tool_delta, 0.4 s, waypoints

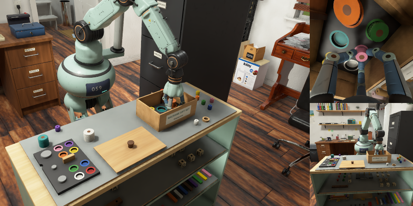R 120 649 1017, 1 100 0, 66 -1 -75, 28, tips 0 -21 147, 20 11 147, -20 11 146. Base. Camera 1506, 3 52 85, 100 -6 0

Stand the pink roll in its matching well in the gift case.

R500500500500500500513t500493500i505503500m495503500 B500500500
